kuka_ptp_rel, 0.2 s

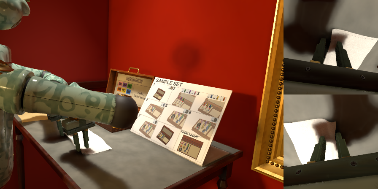R joints 91 27 -93 128 -149 110 -30, 389 -65 822, 15 2 -99, -98 -9 -15, 24. L joints 87 37 -90 135 -154 115 155, 380 118 821, 16 1 -99, 98 9 16, 24. Torso joints 224. Base. Camera 86 -869 1200, 57 80 -19, 82 -57 5

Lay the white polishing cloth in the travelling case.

R: PTP_REL {A1 -0.51, A2 0.01, A3 0.44, A4 0.38, A5 1.83, A6 0.50, A7 -0.02}
L: PTP_REL {A1 -0.86, A2 0.21, A3 0.91, A4 0.21, A5 2.13, A6 0.19, A7 -0.22}
